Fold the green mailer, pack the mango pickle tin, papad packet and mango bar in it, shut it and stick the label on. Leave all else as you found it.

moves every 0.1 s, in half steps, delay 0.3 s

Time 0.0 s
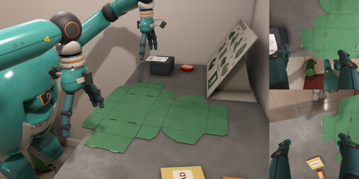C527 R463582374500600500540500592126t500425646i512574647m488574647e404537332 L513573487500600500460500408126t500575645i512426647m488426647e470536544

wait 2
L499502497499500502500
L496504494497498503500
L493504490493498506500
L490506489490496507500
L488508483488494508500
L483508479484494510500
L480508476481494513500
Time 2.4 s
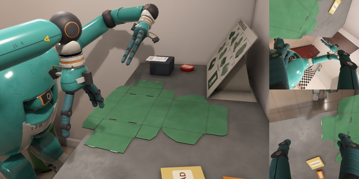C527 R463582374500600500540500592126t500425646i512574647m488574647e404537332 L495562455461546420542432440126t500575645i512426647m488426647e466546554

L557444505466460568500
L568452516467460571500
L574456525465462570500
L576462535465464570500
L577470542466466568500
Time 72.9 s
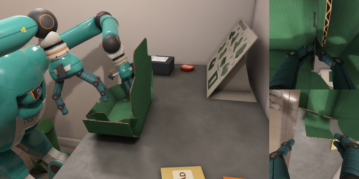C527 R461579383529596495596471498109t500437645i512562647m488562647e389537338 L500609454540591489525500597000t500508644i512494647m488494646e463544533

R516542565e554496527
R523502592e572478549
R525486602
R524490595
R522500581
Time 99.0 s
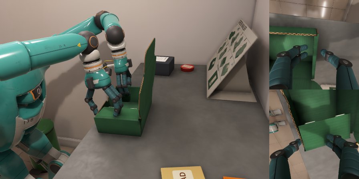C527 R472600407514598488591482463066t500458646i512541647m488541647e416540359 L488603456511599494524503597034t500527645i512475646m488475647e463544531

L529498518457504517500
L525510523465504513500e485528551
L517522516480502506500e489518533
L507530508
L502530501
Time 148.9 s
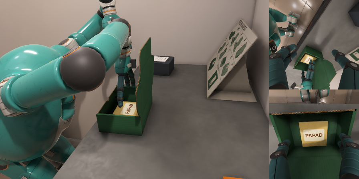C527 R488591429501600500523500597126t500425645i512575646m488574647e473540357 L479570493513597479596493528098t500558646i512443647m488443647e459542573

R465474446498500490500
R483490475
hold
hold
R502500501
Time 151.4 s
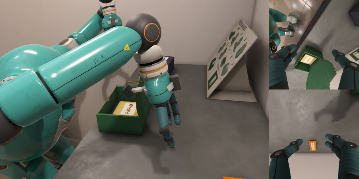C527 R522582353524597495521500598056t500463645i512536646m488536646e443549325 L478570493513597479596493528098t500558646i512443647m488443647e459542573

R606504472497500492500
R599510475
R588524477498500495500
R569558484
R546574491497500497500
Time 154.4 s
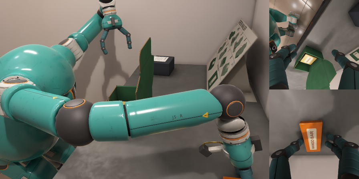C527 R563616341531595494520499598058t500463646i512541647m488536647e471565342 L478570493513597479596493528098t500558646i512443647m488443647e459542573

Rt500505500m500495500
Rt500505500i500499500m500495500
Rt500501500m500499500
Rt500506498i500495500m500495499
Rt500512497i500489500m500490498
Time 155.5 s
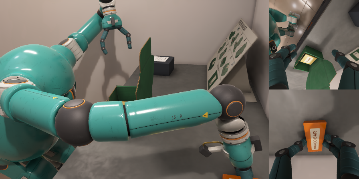C527 R563616341531595494520500598042t500472645i512533646m488531647e471565342 L478570493513597479596493528098t500558646i512443647m488443647e459542573

R499486497
R499464497
R501430498i500490498e504462515
R499406502
R491396505
R479402508
R453422516
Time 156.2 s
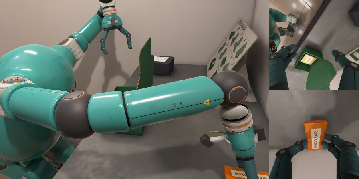C527 R563605341530595494520500598040t500474645i512534646m488528646e472561344 L478570493513597479596493528098t500558646i512443647m488443647e459542573

R425448525
R406474527
R400490531e421492437
R397498532e421490446
R396500534
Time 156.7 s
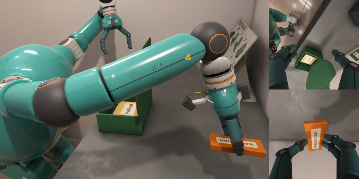C527 R551585345531595493520501598040t500474645i512534646m488528646e465552340 L478570493513597479596493528098t500558646i512443647m488443647e459542573

R398498534
R399498533
R397498532503502503500
R397498532
R398498534
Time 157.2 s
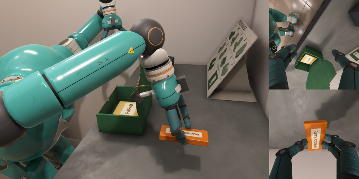C527 R523583354531595493520501598040t500474645i512534646m488528646e444550326 L478570493513597479596493528098t500558646i512443647m488443647e459542573

R399498537502500501500
R400498540
R404498546
R411500558
R423502572
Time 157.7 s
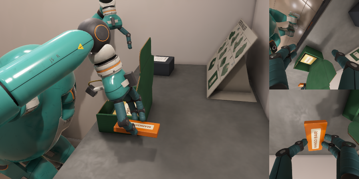C527 R496583363531595493521500598040t500474645i512534646m488528646e427550319 L478570493513597479596493528098t500558646i512443647m488443647e459542573

R444504587e545478517
R464504598501502503500e577466529
R484506605t500514496e602458547
R501510606e612460563
R518512605e611464575
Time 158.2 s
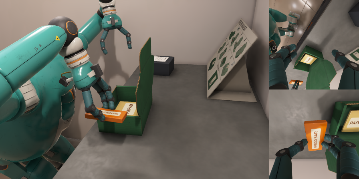C527 R476583382531595493522500598040t500474645i512534646m488528646e426548320 L478570493513597479596493528098t500558646i512443647m488443647e459542573

R529512604e605472584
R537512601502500501500e594480588
R541514596e581486588
R545514593e569492589
R544512586e556496583
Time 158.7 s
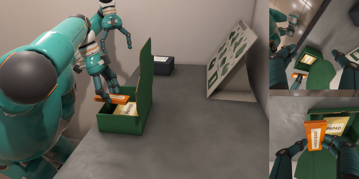C527 R479585410530595492522501597040t500474645i512534646m488528646e455537338 L478570493513597480596493528098t500558646i512443647m488443647e459542573

R528508555
hold
hold
R499498497
R500502500
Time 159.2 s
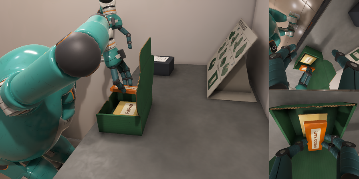C527 R489588430530595492523501597040t500474645i512534646m488528646e472535360 L479570494513597479596493528098t500558646i512443647m488443647e459542573

R502524501
R503548499
R503560499
R503558499
R503548499
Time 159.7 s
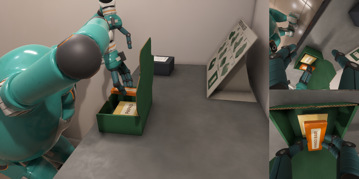C527 R489592430530595493523500597040t500474645i512534646m488528646e473536360 L478570493513597479596493528098t500558646i512443647m488443647e459542573

R500536500
R500528500
R500520500
R500512500
Rm500486497
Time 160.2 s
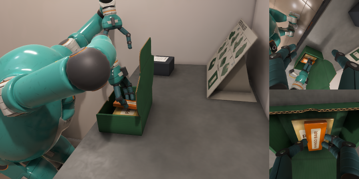C527 R490605430530595493522500597040t500474645i512534646m488528646e476543360 L478570493513597479596493528098t500558646i512443647m488443647e459542573

hold
hold
Rt500507498i500495499m500493498
Rt500499500i500499500m500499500
Rt500498500i500502500m500501500
Rt500498500i500503500m500503500
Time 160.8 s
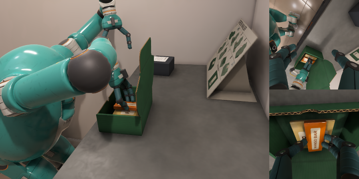C527 R490606430531595494522499597040t500473645i512534646m488528646e477545360 L478570493513597479596493528098t500558646i512443647m488443647e459542573

Rt500497500i500504500m500505501
Rt500490500i500508500m500511501
Rt500486500i500511500m500518501
Ri500507500m500521501
R500500500i500502500m500511500
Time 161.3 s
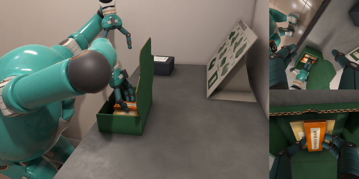C527 R490607430531595494522499597046t500470645i512537646m488528645e477545360 L478570493513597479596493528098t500558646i512443647m488443647e459543573

Rm500502500
Rm500497500
Ri500500501
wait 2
R500490500
R500474500
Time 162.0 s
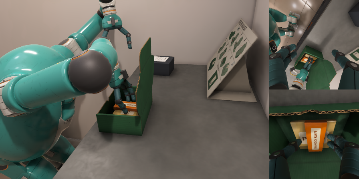C527 R490607430530595493522500597070t500456645i512543646m488544646e477545360 L478570493513597479596493528098t500558646i512443647m488443647e459542573

R497452501e485468500
R490432502
R481420493502500505500
R472416476502500514500
R465428453504500524500
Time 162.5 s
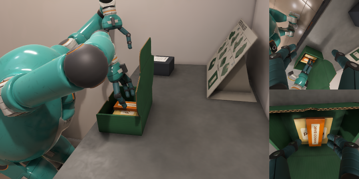C527 R489597430530595493522500597070t500456645i512543647m488544646e474539360 L478570493513597479596493528098t500558646i512443647m488443647e459542573

R460450433507500532500
R469474439507500528500
R486490469
R496500494
R499502502
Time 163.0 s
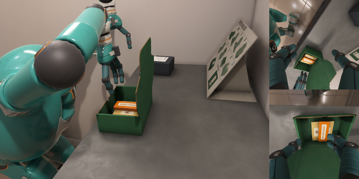C527 R480581419512599498522499597070t500456645i512543647m488544646e466536350 L478570493513597479596493528098t500558646i512443647m488443647e459542573

hold
hold
R512492488498474499500t500505500i500496499m500496500e493500492 L536504493503476503500t500495500i500504500m500504500
R523482478497448497500t500512500i500488499m500488500 L572510487506452507500t500487500i500512500m500512500
R529480471498440495500t500512500m500488500 L587512483507444508500m500512500
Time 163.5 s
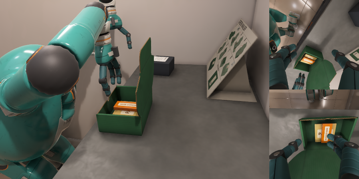C527 R479581417509600498522500598070t500456645i512543647m488544646e463538346 L478570493513597479596493528098t500558646i512443647m488443647e459542573

R527482471498438495500t500512500i500488500m500488500 L580510484508448506500i500512500m500512500
R527480471499438493500t500501500i500499500m500499500 L549506490505468504500t500496500i500512500m500512500
R528480473499438493500t500508498i500493499m500494499 Lt500497500i500512500m500512500
R526480472498438495500t500503500i500497500m500497500e485512480 Lt500495500i500512500m500512500
R525482474498442495500i500496500m500496500e485506484 Lt500493500i500512500m500512500
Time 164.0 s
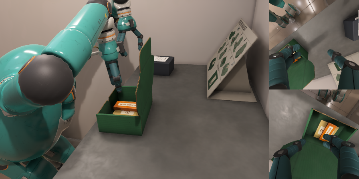C527 R486576410513599503469501595044t500470645i512530646m488531646e460542340 L497572490512599490576497564071t500546646i512458647m488458647e471541563

R516488485500464496500t500499501i500500501m500499501e492506490 Lt500489500i500505500m500505500
R504496495t500511497i500492498m500491498 Lt500488500i500505500m500505500
Rt500501500i500498500m500498500 Lt500488500i500504500m500504500
Rt500506499i500495499m500495499 Lt500494499i500508499m500508499
Rt500495502i500502501m500502501 Lt500497500i500502500m500502500
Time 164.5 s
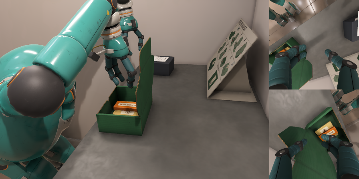C527 R491572405515599508435503576035t500474645i512527646m488527646e458544337 L497572490513599490576496565046t500534646i512471647m488471647e471541563

Lt500493498i500506499m500505499 B499500499
Lt500498500i500499500m500498500 B491500495
L500500500 B477501488
Lt500502501 B463501481
Li500498500 B452502474
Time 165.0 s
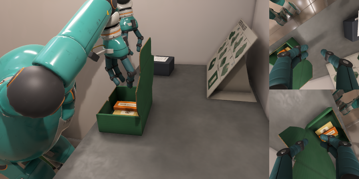C527 R490572405515599508435504576033t500475645i512525646m488525646e457544337 L497572490513599490576496564031t500525645i512477646m488477646e471541563

B445502471
B444502470
B450502473
B460502478
B473501485
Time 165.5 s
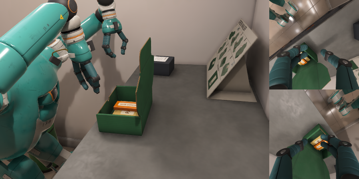C527 R462572399515599507442504581034t500474646i512525646m488525646e428544335 L476572483512599489582496558035t500526645i512475646m488475646e459541559

B488500493
L505502498500500500500
hold
hold
hold
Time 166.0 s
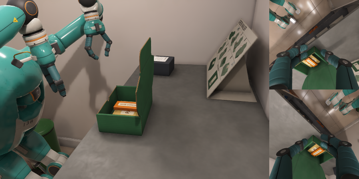C527 R442572397516599506447504585034t500474646i512525646m488525646e400544334 L461572480512599489585496553035t500526645i512474646m488475646e447541556

hold
hold
hold
R542500486493482497500 L545500494504518495500
R584498471487466494500 L586498489510534489500
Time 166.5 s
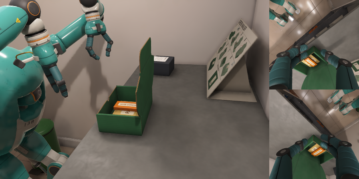C527 R443572397516599506447504585034t500474646i512525646m488525646e401544334 L462572480512599489585496553035t500526645i512474646m488475646e447541556

R600500465485460493500 L605502487512540488500
R600500465484458492500e534508522 L604500484511540485500e527506462
R597498466483458490500e533504524 L601498487511540485500e522504462
R597498466483458490500e534504527 L603496488511542485500e523504460
R600498465483458490500 L605500487511542485500e522506457
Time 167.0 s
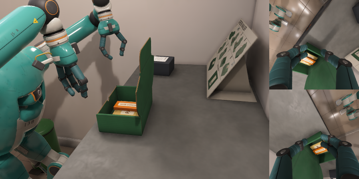C527 R463572390519598501426514566035t500474646i512525646m488525646e408546339 L483572477517598492595486527035t500526645i512474646m488475646e453543548

R600498465483460490500 L605500487512542484500e520506456
R598498464483460490500 L603500488512540484500e519506454
R590498467485460491500 L595498489509538485500e516502457
R556500480490476493500 L559500492507524490500e512506470
R520498494495492496500 L521500497e502500490
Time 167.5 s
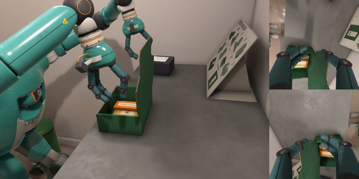C527 R487571381526596496410526534035t500474646i512525646m488525646e416548345 L508571474525596493596474491035t500526645i512474646m488475646e458545539

Le499500502
hold
hold
hold
hold
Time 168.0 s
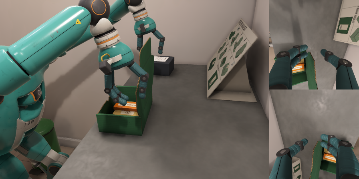C527 R497571378530595494407531518035t500474646i512525646m488525646e421548350 L519571472530595493592469476035t500526645i512474646m488475646e461545532

R502500501
L501498498
R502500501
hold
hold
R503504517 L495504482500498500500
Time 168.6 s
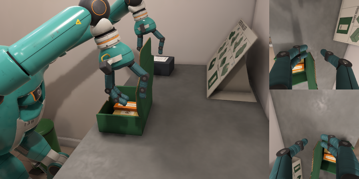C527 R497571378530595494407531518035t500474646i512525646m488525646e421548350 L519571472530595493592469476035t500526645i512474646m488475646e461545532

R508508535 L492508465499496502500
R510508540 L491508458
R509504537 L492504461
R507502536502500501500 L491502463
R505502533 L491502467
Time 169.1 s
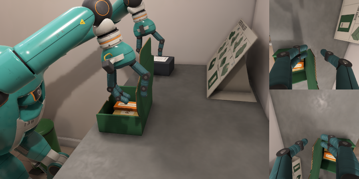C527 R499572382530595494407531518035t500474646i512525646m488525646e422548352 L518572467529595493593470478035t500526645i512474646m488475646e461545529

R503502521 L496502480
hold
L500500500
hold
Rt500505500i500496500m500496500 Lt500496500i500504500m500503500
